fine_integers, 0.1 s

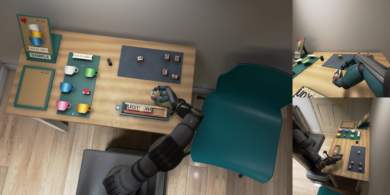R 443 -80 877, -3 83 -56, 100 3 0, 12, tips 13 22 104, 14 56 105, 5 37 53. Base. Camera 122 -77 2068, 25 2 -97, 13 -99 1
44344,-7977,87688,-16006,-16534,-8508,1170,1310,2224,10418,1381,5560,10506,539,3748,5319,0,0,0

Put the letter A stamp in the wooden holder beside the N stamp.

39330,-9158,87672,-16272,-16337,-8593,0,1398,3445,10116,1497,4367,10138,540,3705,5343,-3,-13,-3
